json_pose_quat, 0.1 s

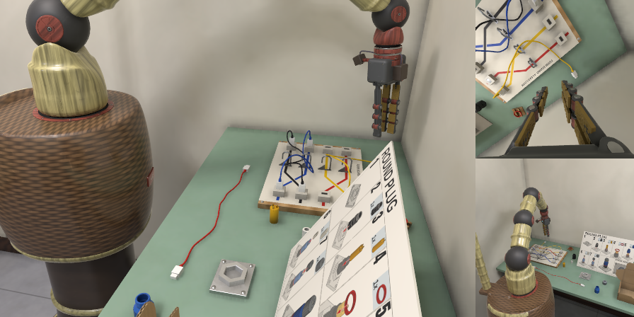R 800 86 144, 8 -5 -100, 74 68 2, 32. Camera 468 -887 531, -4 89 -45, 100 4 0
{"arm": {"position": [0.800, 0.086, 0.144], "rotation": [0.047, 0.402, 0.915, -0.007], "gripper": 0.032}}

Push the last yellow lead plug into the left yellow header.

{"arm": {"position": [0.812, 0.103, 0.130], "rotation": [0.099, 0.336, 0.936, -0.020]}}
